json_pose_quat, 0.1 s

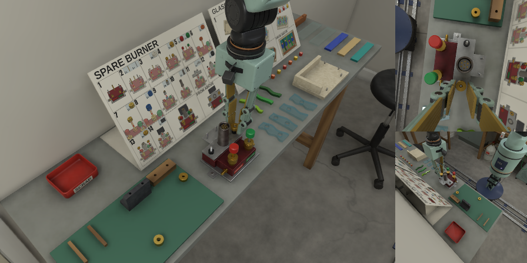R 775 -277 85, 0 1 -100, 100 0 0, 29. Camera 408 294 753, 46 -51 -73, -74 -67 0
{"arm": {"position": [0.775, -0.277, 0.085], "rotation": [0.005, -0.707, -0.707, -0.002], "gripper": 0.029}}

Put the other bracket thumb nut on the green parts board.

{"arm": {"position": [0.773, -0.270, 0.087], "rotation": [0.000, -0.707, -0.707, 0.001]}}
